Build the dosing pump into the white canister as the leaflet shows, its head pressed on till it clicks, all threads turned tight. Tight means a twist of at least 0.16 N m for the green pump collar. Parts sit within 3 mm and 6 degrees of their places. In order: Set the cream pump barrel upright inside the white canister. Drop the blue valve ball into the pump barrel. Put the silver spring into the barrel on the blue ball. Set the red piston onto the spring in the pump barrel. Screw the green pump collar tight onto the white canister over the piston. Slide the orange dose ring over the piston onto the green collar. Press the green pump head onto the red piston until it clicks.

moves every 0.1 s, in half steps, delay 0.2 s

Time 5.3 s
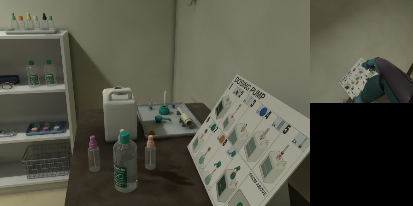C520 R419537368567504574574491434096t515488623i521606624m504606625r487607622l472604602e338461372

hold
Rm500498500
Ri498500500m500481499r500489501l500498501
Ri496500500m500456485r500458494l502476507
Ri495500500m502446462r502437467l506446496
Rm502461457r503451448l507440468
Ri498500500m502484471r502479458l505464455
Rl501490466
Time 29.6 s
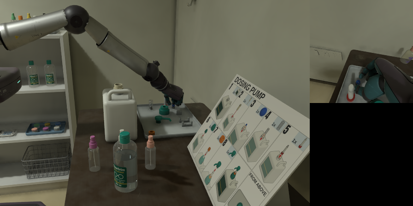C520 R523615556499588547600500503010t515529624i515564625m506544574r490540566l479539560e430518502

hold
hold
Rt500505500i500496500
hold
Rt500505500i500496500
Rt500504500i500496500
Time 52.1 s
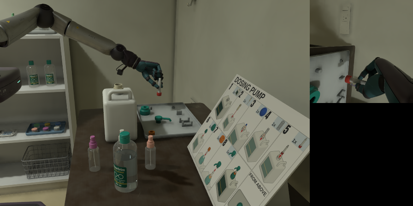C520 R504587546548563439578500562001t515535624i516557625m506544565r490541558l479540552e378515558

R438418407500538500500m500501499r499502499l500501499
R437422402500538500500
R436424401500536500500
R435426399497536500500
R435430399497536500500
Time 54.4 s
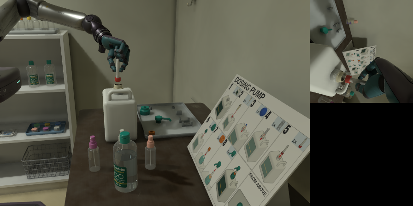C520 R468559493502563422600500502001t515535624i516557625m506545563r490543556l478542551e358506559

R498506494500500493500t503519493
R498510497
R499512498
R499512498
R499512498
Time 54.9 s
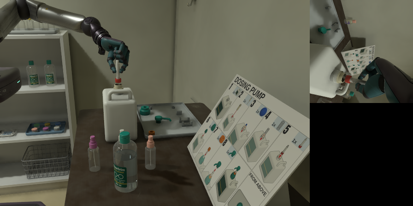C520 R468560492504562422600497502001t515535624i516557625m506545563r490543556l478542551e357509560

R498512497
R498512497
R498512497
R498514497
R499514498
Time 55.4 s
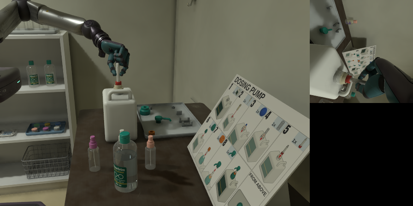C520 R468563492504562422600497502001t515535624i516557625m506545563r490543556l478542551e358510561

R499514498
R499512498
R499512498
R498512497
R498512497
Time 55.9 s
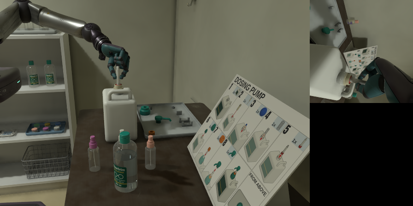C520 R468566492504562422600497502001t515535624i516557625m506545563r490543556l478542551e358512561

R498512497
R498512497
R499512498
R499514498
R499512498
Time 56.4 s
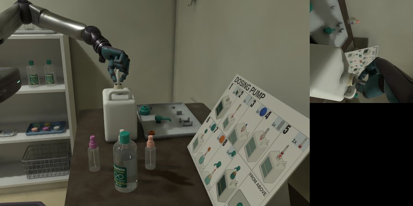C520 R468568492504562422600497502001t515535624i516557625m506545563r490543556l478542551e359514562

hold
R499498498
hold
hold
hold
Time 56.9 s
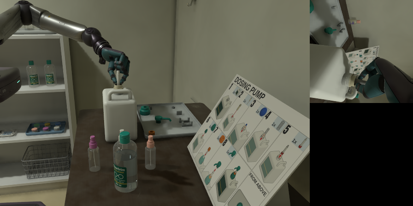C520 R468569492504562422600496502001t515535624i516557625m506545563r490543556l478542551e359514562

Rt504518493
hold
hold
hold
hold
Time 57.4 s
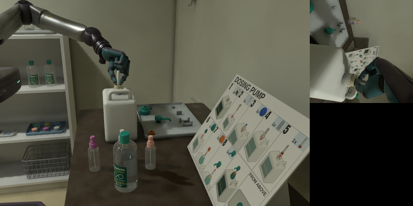C520 R468569492504562422600497502001t515535624i516557625m506545563r490543556l478542551e359514562

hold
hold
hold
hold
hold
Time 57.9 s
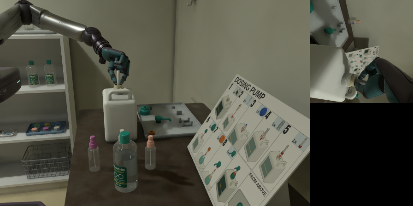C520 R468569492504562422600497502001t515535624i516557625m506545563r490543556l478542551e359514562

hold
R496498498t503512496i502489496
Rt500503499i500497499
R497496500t500499500i500501500
R498494501t500497500i500503500
R498480514t500494500i499508500m500500501r500500501l500500501
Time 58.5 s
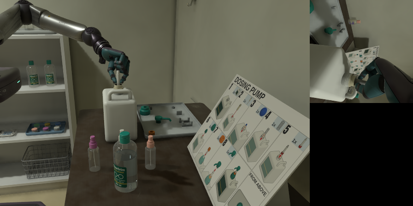C520 R468569492504562422600497502003t515534624i516558626m506545563r490543556l478542551e359514562

R501468529500498500500t500480500i499521499m500498504r500500503l500499504
R514464557501492502500t500477500i499525499m500499504r500499503l500499503
R532468578506484501500t500483500i500518500m500499507r500498506l501498505
R550488587517480503500i500507500m500500506l500500503
R562508586528476505500m500500506r500500504l500500503
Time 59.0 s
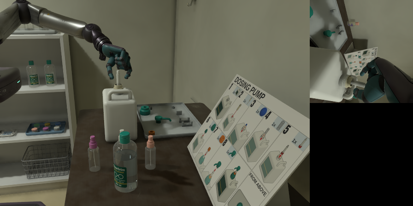C520 R469565498505563422600497504035t515513624i515582625m506544567r490542559l478541554e356512561

R570528578537476508500r500500502
R574540572543476509500r500500502l501500501
R576548568546476509500r500500502l501500501
R575552567545476512500r500500502
R574556562545476512500l500499501
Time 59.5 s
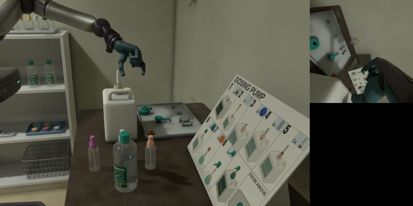C520 R483569515513577438598499520041t515508624i515585625m506543574r490541565l478540558e369498553

R573558561547476513500
R574562558545476515500e632462388
R571566555546476516500e636482380
R571572550544476517500
R567576545544476517500
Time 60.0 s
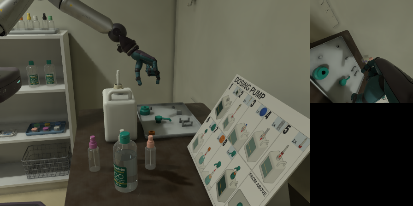C520 R498583529512593466594501535041t515508624i515585625m506543574r490540566l478539559e393488534

R560578538543478519500
R549578531537480518500
R537568520529486513500
R521558512521490509500
R510538503
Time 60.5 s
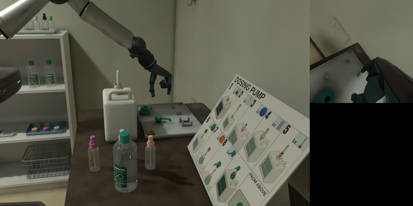C520 R510599539503600493587501549041t515508624i515585625m506543574r490540566l478539559e417496513

hold
hold
hold
hold
R499500498
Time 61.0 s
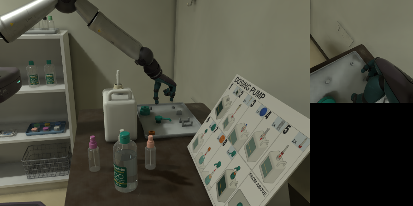C520 R512605540500600500585500552041t515508624i515585625m506543574r490540566l478539559e421500508

R496498498500502500500
R483488497500508500500
R468476496500516500500
R439474494500528500500
R417480493500538500500
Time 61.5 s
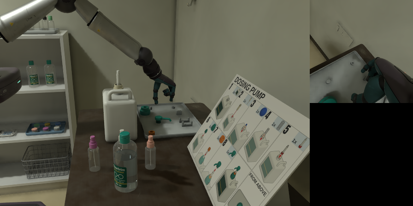C520 R510604540500600500587500549041t515508624i515585625m506543574r490540566l478539559e419498509

R405494492500540500500
R409504489500540500500
R427514488498532501500
R450520492498524501500
R471518494
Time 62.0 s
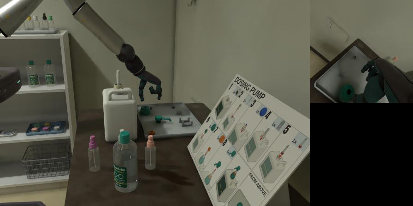C520 R494603539500600501597500526041t515508624i515585625m506543574r490540566l478539559e407488518

R485510496
hold
hold
hold
hold
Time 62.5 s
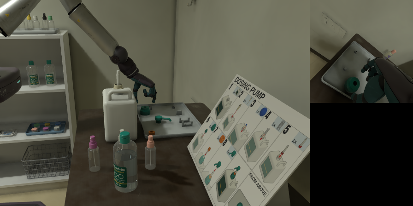C520 R490605539499600500598501520041t515508624i515585625m506543574r490540566l478539559e405488522

Rt500498501i501504501m500500505
Rt500492501i504510501m499502521
Rt500485500i505515500m498522541
Rt500483498i506513499m499555543
Ri505509499m501552527
Ri504505499m502535508
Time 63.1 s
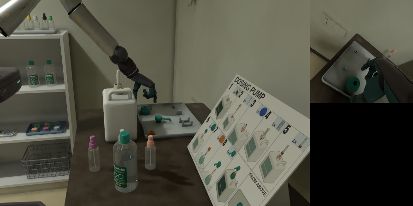C520 R490605539499600500598501520066t515496625i519599626m505555609r490540566l478539559e405488522

Rm501516499
hold
hold
hold
R499512498500502497500t500510501i500495501m500493500
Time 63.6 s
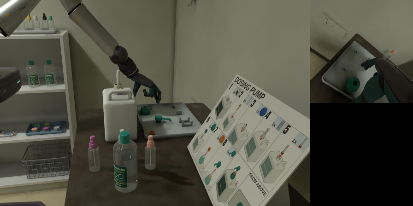C520 R490605539499600500598501520096t515488623i524606624m506605625r490540566l478539559e405488522

R499526498t500516501i500489501m500487500
R499540498t500515501i500487501m500487501
R499544498t500511500i500489500m500487500
R499542498i500491500m500495500
R498538497t500503500i500497500m500495500
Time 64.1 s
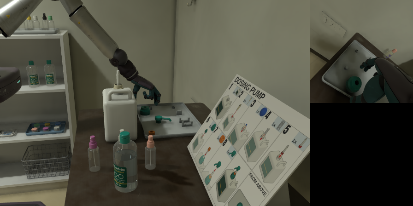C520 R490609539500600500598500519073t515504624i524593626m506592625r490540566l478539559e408491520

R499524498t500502500i500501500m500499500
Rt500506500i499500500m500497500r500500499l501500500
Rt499500500i500497500m500499500r500499500
Rt500505500i500498500m500497500r500500499
R499502498t500499500i500498500m501500500r500500501
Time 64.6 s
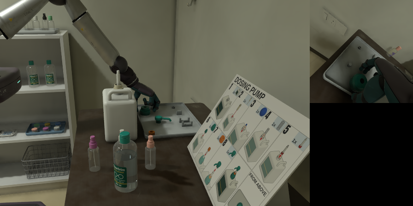C520 R490615539500600500598500519062t515509624i523588626m506586625r490540566l479539559e411494519

Rr500501500
Rt500505500i500496500m500495500r500500501
R498502497t500501500r500500499
Ri500496500m500495500r500499500
R498504497i500496500m500495500
Ri500495500m500495500
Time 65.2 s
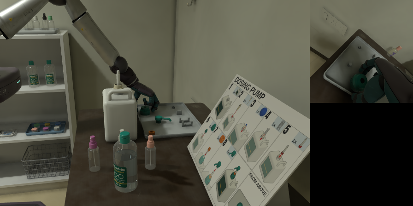C520 R490615539500600500598500519057t515508624i524582626m506580625r490540566l479539559e411494519

Ri500495500m500495500
Rt500501500i500494500m500495500r500501500
Ri500494500m500495500
Ri500494500m500495500
R499500498i500494500m500495500
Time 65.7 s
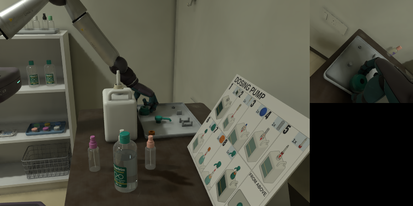C520 R490616539500600500598500519050t515507624i524573626m506572625r490540566l479539559e412494519

Ri500494500m500495500
Ri500494500m500495500
R499496498i500498500m500497500
R500480497500494500500t501511500i500496498m500497498r500500499
R503460498500486500500t501522498i499491497m500493496r500500497l500500498
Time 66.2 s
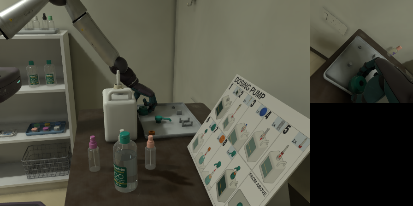C520 R490616539500600500598500519045t515506624i524566626m506566626r490540566l479539559e412494519

R510442493502474499500t502532495i498486495m499488494
R516432488502462499500t502532494i498485495m499487495r500500497l501500497
R519426482502454499500t503533494i497483495m499485495r500500497
R518422477500450500500r500500497l501501498e513466395
R513422473500448500500r500500497l500500498e507470399
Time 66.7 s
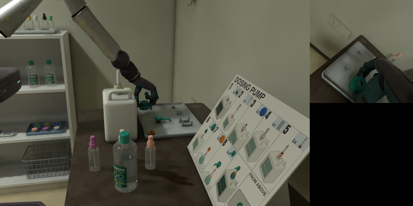C520 R492606537500600500593500537039t515511624i524566625m506565625r490540562l479539556e413487506

R509424469502448499500r500500497l500500498e504474406
R504426465502448499500e500478411
R500428463502448499500t502531494i499485495m500488495r500501497l500501498e498482418
R498428462500448500500t502534493i499483494m500486494
R494430460501448502500l500501498
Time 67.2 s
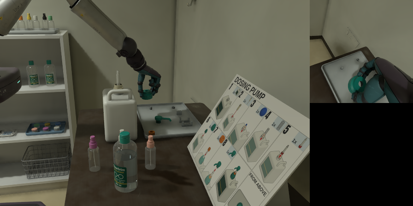C520 R494591532501600500574499567039t515510624i523565626m506564625r490540558l479540553e414482487

R491432457501448502500t502531494i497485495m499488495r499501499
R489432457501450502500t503534493i497484495m499486494l500501499
R487434455502450499500r500502499
R483436456500448500500t503530494i498485495m499488495
R481436452500448500500t503532494i497484495m499487495r500501499
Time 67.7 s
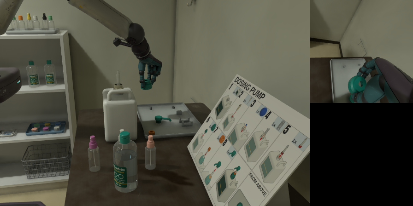C520 R493578524501600500546500589039t514510624i525565626m507564625r490542556l478542551e412479475

R478438452500448500500t503534493m499486494
R476440453501448502500
R473442453501450502500i497483494
R471444452501450502500
R468446452500450500500
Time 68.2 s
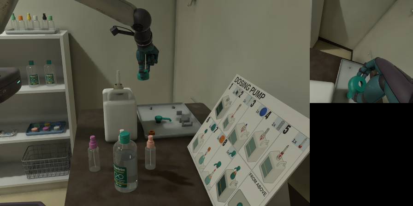C520 R489566515501600500511500599039t514511624i524565626m506564625r490543556l478542551e411478468

R465448451500448500500
R462450451500448500500
R460454448500448500500
R458456449501448502500
R453462448500448503500
